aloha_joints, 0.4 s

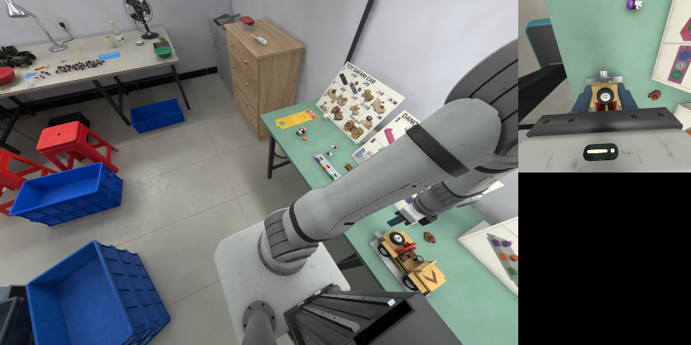R joints 103 24 123 0 32 -103, -36 -421 144, 0 -1 -100, 0 -100 1, 47. Torso joints 537. Base. Camera -13 120 756, 51 -24 -83, -42 -91 0
[1.793, 0.420, 2.149, -0.001, 0.563, -1.791, 0.43, 0.537, 0.000, 0.000, 0.000]

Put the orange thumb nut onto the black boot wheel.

[1.517, 0.408, 2.168, 0.004, 0.556, -1.506, 0.43, 0.537, 0.000, 0.000, 0.000]
